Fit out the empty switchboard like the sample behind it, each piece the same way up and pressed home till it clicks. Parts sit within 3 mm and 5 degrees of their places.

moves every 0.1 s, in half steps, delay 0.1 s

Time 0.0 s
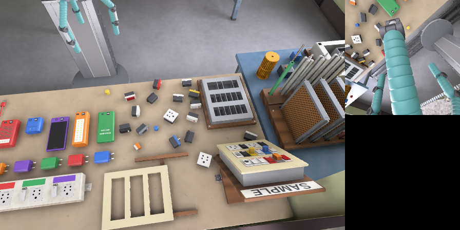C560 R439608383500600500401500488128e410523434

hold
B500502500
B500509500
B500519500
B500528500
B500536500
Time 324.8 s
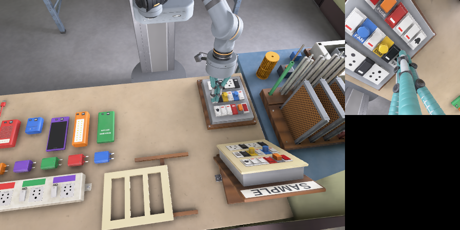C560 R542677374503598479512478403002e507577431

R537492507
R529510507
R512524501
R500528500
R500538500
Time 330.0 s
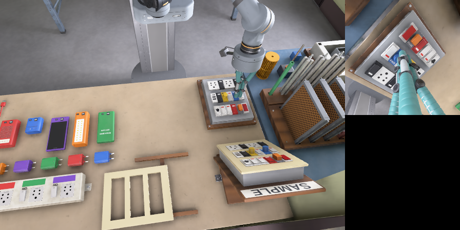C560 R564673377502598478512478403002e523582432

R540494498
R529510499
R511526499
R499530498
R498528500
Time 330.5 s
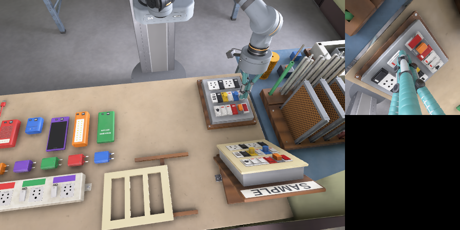C560 R570676376503597478512478403002e528585431

R500530502
R500540502
R500542502
R500536500
R500508500
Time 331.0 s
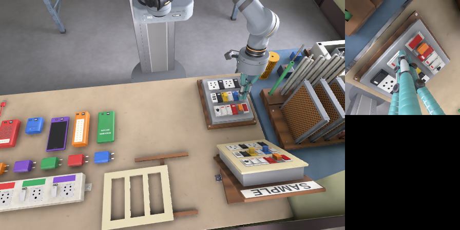C560 R570677376504597477511477403002e528586431

R501480494
R506474468
R511480439
R515498423
R515504423
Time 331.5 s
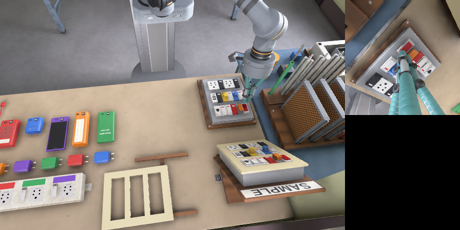C560 R572673365502598479512479403002e532593425

R509510455
R502518484
R500524498
R500528500
R500534502
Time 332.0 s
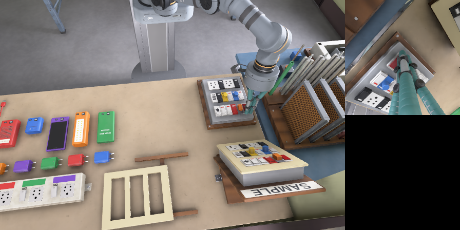C560 R573676359503597477512477403002e534600422

R500544502
R501546502
R502538500
R502504500
R498468501
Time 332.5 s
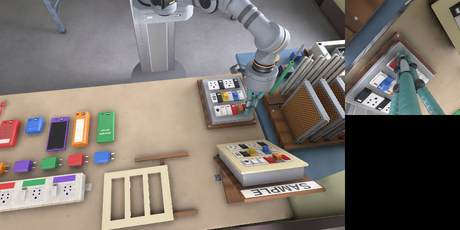C560 R572676360503597478512478403002e534600422

R476462504
R454474509
R464498505
R487506501
R501514502
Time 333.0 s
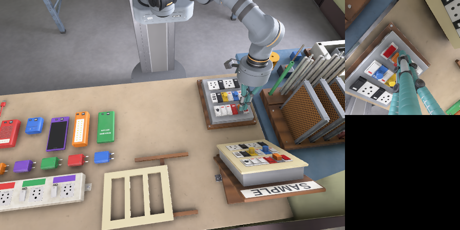C560 R566672361503597478512478403002e528592423

R503518503
R500522500
R498524500
R500534498e496516493
R500542498
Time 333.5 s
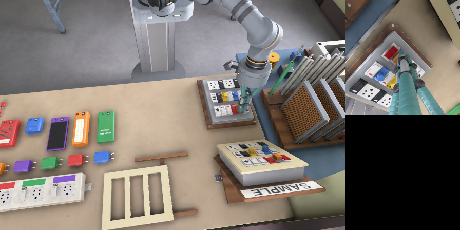C560 R566674361503597477512477403002e528593423

R499544498
hold
hold
R501512496
R501484496
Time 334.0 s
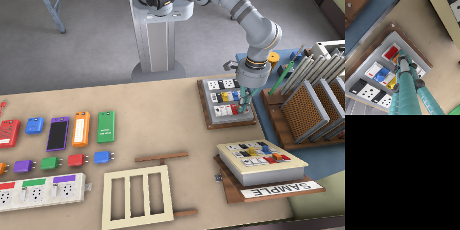C560 R566674361503597478512478403002e528594422

R500478494
R499482496
R501498496
R501508496
R500512500
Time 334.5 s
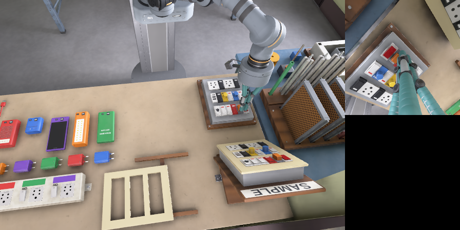C560 R566672360502598478512478403002e528594422

R498516501
R500522500
R500528500
R502534500
R502544500
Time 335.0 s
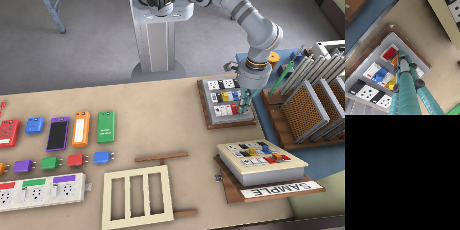C560 R566674360503597477512477403002e528594422

R502546500
hold
hold
R502512499
R502484500
R500478506
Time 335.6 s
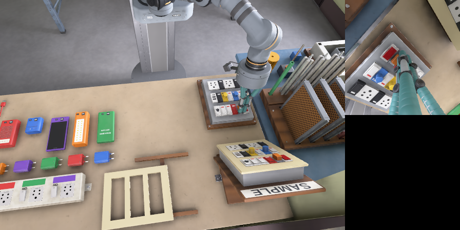C560 R566674360502598478512478403002e528594422

R499482512
R498498508
R500506500
R500514500
R500518500
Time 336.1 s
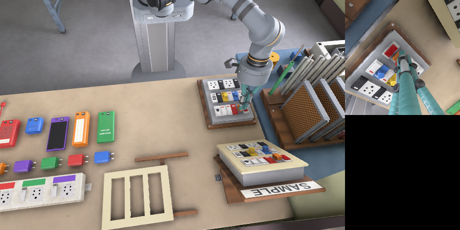C560 R566672362502598478512478403002e528592423

R500522500
R500524500
R500534500
R500544500
R500546500
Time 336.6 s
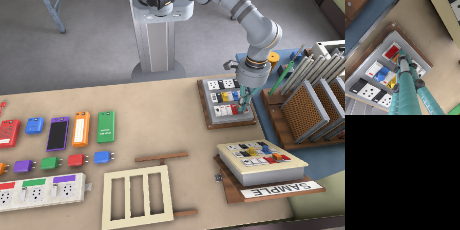C560 R566674362504597477511477403002e527593423

hold
hold
R500514500
R504484499
R525478492
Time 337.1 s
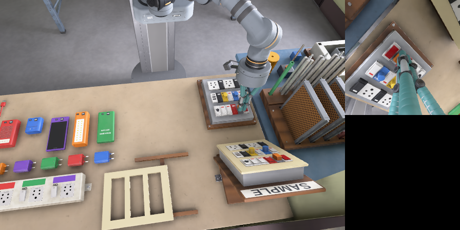C560 R567674362502598478512478403002e528593423

R543484486
R535514490
R516534496
R499534498
R498530500
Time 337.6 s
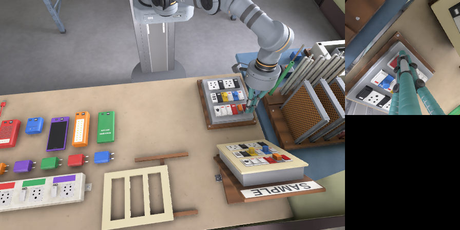C560 R572676360502597478511478403002e534600422

R500534500
R500546498
R500548498
hold
hold
R500512498
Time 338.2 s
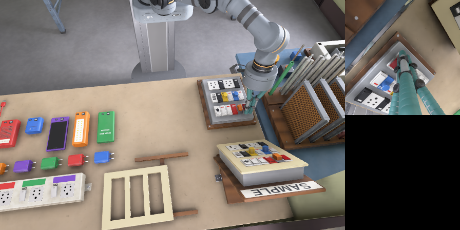C560 R572677360504597477511477403002e533600421

R501480504
R496474532
R488478563
R485492577
R486502573
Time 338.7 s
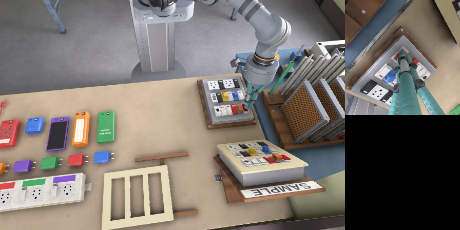C560 R571673368503597477512477403002e529588429

R490512547
R496520517
R500528500
R500532498
R500530500
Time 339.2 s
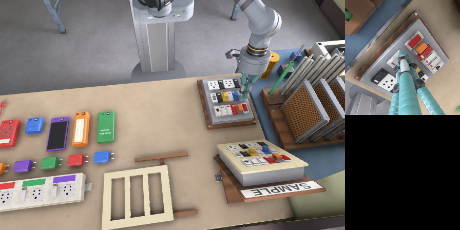C560 R570676376503598478512478403002e528585431

R500542500
R500544500
hold
hold
R500502500
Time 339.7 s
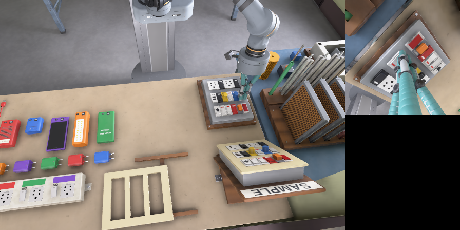C560 R570677376504597477511477403002e528586431

R499468496
R493462469
R483476444
R479498427
R483504428
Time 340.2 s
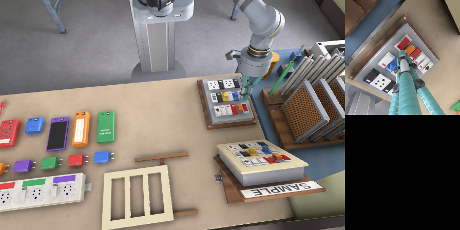C560 R567672366502598479512478403002e527589426

R490502458
R497502487
R500510498
R500520500
R500526500
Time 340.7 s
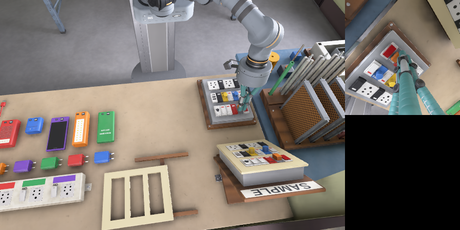C560 R565674361502598478512478403002e527593423

R500524500
R500536500
R500546500
R500548500
hold
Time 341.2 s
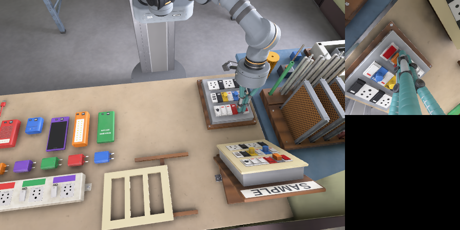C560 R565674361504597477512476404002e527593422

hold
R500514500
R502484500
R506478501
R509482504
R506498501
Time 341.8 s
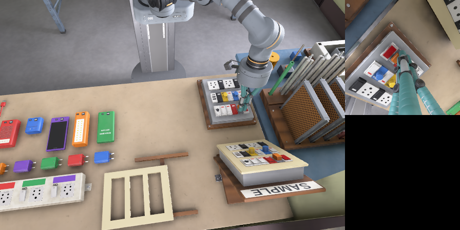C560 R566671361503597478512478403002e528592423

R504506499
R500512500
R500518502
R500524500
R500526498
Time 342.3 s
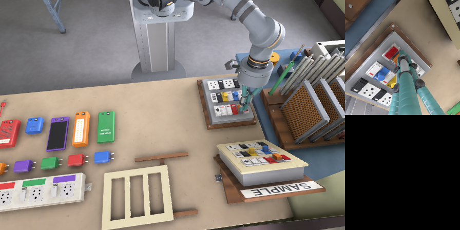C560 R567674361503597478512478403002e528593423

R500534498
R500544498
R500546498
hold
hold
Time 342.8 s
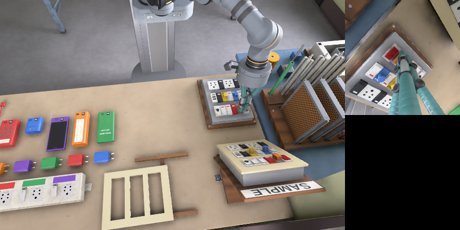C560 R567674361504597477512477403002e528594423

R500548498
R500550500
R500552500
R500554502
R498554500
hold
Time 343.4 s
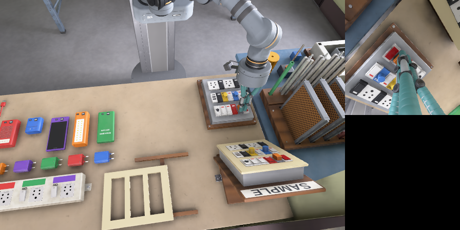C560 R567674361504597476512476404002e528593423

R499554498
hold
R500554498
R502554500
R500554500
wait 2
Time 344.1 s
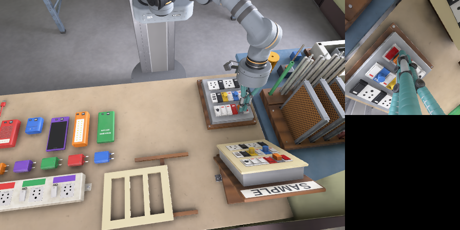C560 R567674361504597477512476404002e528593423

R500522500
R497496497
R476490488
R458492477
R465506483
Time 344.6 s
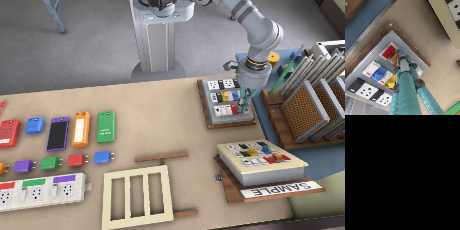C560 R562673359502597478512478403002e525592422

R489520493e487510493
R504528501
R502528500
R500534502
R500544502
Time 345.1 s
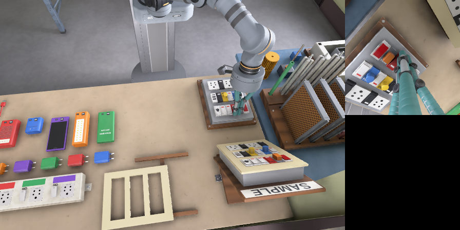C560 R561676358503597477512477403002e524594421

R500546502
hold
hold
R500518500
R496494501
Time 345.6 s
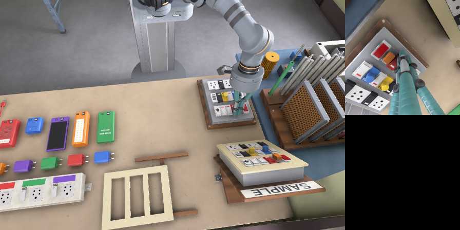C560 R561677358503597477512477403002e524594421

R476490506
R458494510
R468508506
R489526501
R502534500
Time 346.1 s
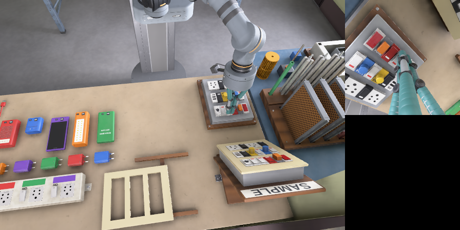C560 R555676360503597478512477403002e519589422

R502542500
R502544500
R502538500
R502516500
R498494500
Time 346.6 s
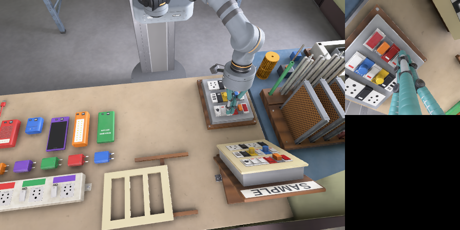C560 R555677360503597477512477403002e519590422

R480490497
R462494495
R470510497
R490526498
R502532500
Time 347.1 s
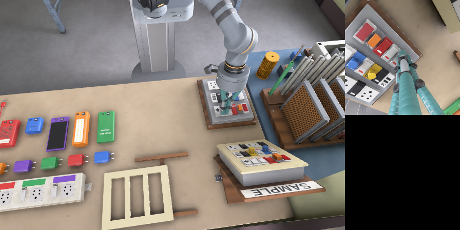C560 R549676359503597478512477403002e515587421

R502542500
R502544500
R502538499
R502516499
R498494500
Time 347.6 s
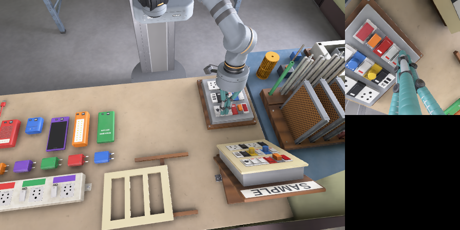C560 R549677359503597478512478403002e515588421

R480490497
R464494495
R470510497
R490524498
R500532500
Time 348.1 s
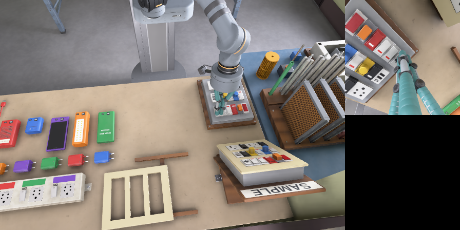C560 R544676358503597478512477403002e511586421

R500542500
R500544500
hold
hold
R500522500
R500502500501500502540
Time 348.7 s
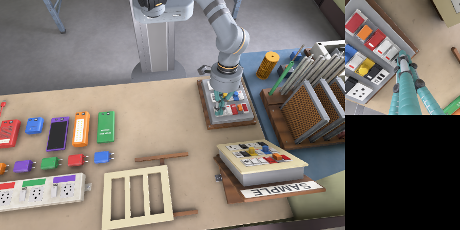C560 R544677358503597477512477403002e511586421

R500482500502500500540
R504464501500498498540
R525462506504484491535
R552476513513466481500
R578488519518448467500
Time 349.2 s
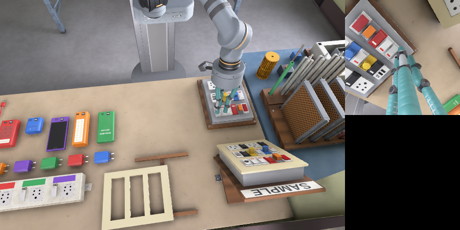C560 R547670360509598481519480404030e510585421

R593494523518438459500
R585500521512444460500
R566506516509458465500
R537504509503476478500
hold
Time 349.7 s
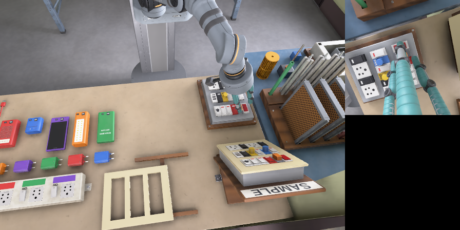C560 R567670364542591505554479419043e509596413

hold
hold
hold
hold
R500502500
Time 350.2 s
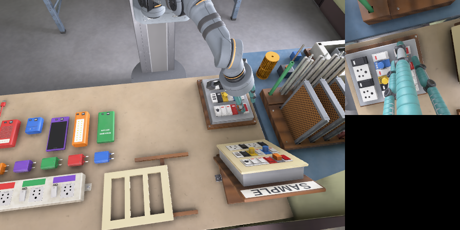C560 R568670365544590505555478420043e509596413

hold
hold
R500502500
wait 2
R498514500502500500500
R498528500
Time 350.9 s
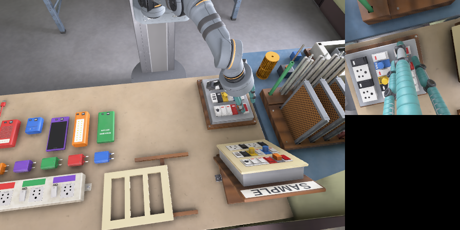C560 R568671365543590505555478419043e509597412

R500528498
R500518500500500500480
R500510502
R500504500
hold
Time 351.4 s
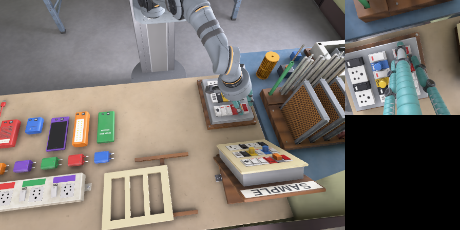C560 R567675364544590506555478419039e509598412

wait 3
R502504500500500500493
R502504500500500500504
hold
hold
R502502500
R502500500
R502496500
